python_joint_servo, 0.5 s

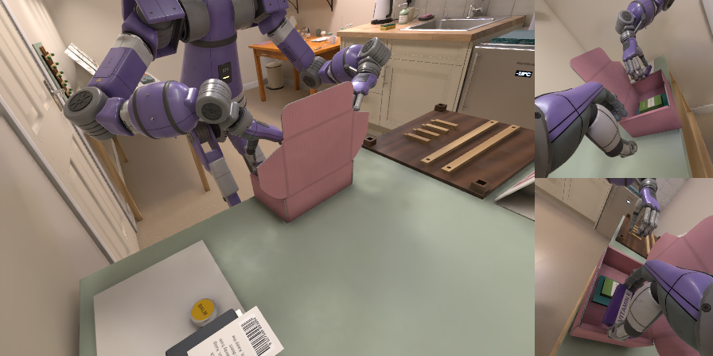R joints 57 55 -49 113 79 -61 -29, 420 -145 902, 0 0 -100, 32 95 0, 69, tips 15 6 125, 21 90 125, 4 91 125, -12 91 121. L joints 38 28 -6 100 80 -83 -56, 460 136 922, 9 -33 -94, -25 91 -34, 46, tips 15 -16 124, 21 -77 125, 4 -77 125, -13 -78 121. Torso joints 471. Base. Camera 906 -501 1261, -68 48 -56, 64 75 -14
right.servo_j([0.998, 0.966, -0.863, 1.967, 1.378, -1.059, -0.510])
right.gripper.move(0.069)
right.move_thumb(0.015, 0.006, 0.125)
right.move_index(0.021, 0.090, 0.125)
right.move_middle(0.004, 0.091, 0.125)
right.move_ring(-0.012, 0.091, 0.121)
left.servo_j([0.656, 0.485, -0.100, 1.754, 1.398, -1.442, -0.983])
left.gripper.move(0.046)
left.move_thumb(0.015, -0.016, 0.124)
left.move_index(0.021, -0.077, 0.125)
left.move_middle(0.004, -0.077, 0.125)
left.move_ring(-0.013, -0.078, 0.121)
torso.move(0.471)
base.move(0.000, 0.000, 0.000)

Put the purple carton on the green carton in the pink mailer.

right.servo_j([1.100, 0.665, -0.966, 1.716, 1.361, -1.145, -0.710])
right.gripper.move(0.054)
right.move_thumb(0.016, 0.041, 0.119)
right.move_index(0.020, 0.069, 0.124)
right.move_middle(0.004, 0.083, 0.125)
right.move_ring(-0.012, 0.086, 0.121)
left.servo_j([0.655, 0.484, -0.100, 1.756, 1.398, -1.441, -0.982])
left.move_thumb(0.015, -0.017, 0.125)
left.move_middle(0.004, -0.078, 0.125)
